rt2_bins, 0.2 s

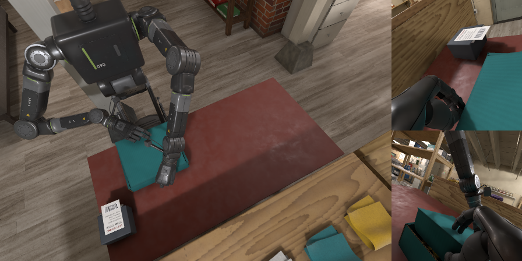R 341 10 107, 32 54 -78, 74 37 56, 43, tips 14 17 125, 24 75 125, 6 75 125, -10 40 66, -21 39 59. L 559 6 49, -11 -13 -99, -77 64 0, 0, tips 14 -43 123, 24 -50 125, 5 -51 125, -10 -41 60, -21 -40 55. Base. Camera 853 83 932, -45 16 -88, 42 91 -5

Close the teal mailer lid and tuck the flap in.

0 127 128 125 128 128 128 182 128 128 128 128 128 128 128 128 128 128 128 128 128 128 128 128 128 128 128 128 128 255 128 128 128 128 128 128 128 128 128 128 128 128 128 128 128 128 128 128
